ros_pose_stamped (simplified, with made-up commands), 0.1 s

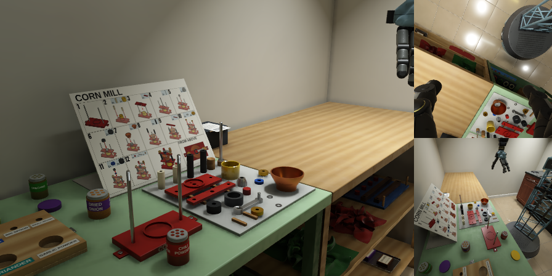R 214 -530 318, 0 0 -100, -4 100 0, 148, tips 0 -87 176, 30 125 157, 0 84 179, -30 125 157. Camera 320 546 431, 37 -89 -28, -92 -38 -1
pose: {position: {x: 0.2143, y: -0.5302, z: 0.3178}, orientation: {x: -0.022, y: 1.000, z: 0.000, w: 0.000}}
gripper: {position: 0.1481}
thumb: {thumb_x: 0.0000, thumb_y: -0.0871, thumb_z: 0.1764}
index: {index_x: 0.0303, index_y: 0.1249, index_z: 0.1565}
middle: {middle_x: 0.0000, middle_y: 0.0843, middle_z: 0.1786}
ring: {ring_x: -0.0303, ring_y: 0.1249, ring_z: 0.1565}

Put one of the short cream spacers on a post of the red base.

pose: {position: {x: 0.2556, y: -0.5166, z: 0.3069}, orientation: {x: -0.096, y: 0.995, z: 0.000, w: 0.000}}
gripper: {position: 0.1304}
thumb: {thumb_x: 0.0000, thumb_y: -0.0775, thumb_z: 0.1754}
index: {index_x: 0.0303, index_y: 0.1248, index_z: 0.1566}
middle: {middle_x: 0.0000, middle_y: 0.0743, middle_z: 0.1776}
ring: {ring_x: -0.0303, ring_y: 0.1248, ring_z: 0.1566}
